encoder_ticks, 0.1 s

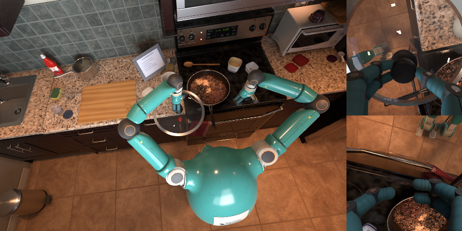R joints 144 87 -96 115 -57 97 133, 385 -253 203, -1 -1 -100, -23 97 -1, 26, tips 0 -22 130, 12 20 131, -12 21 131. L joints 153 66 -102 99 -48 93 40, 417 141 256, -1 0 -100, 94 -34 -1, 33, tips 0 25 145, 12 -24 146, -12 -25 146. Torso joints 438. Base. Camera -62 190 1124, 44 -1 -90, -19 -98 -8
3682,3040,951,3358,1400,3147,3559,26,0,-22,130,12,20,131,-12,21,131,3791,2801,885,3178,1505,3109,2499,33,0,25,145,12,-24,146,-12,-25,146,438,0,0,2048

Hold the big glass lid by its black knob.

3682,3039,951,3359,1400,3147,3560,25,0,-22,129,12,21,131,-12,21,131,3792,2802,886,3175,1506,3112,2498,18,0,-5,132,12,0,137,-12,0,137,438,-4,-10,2049
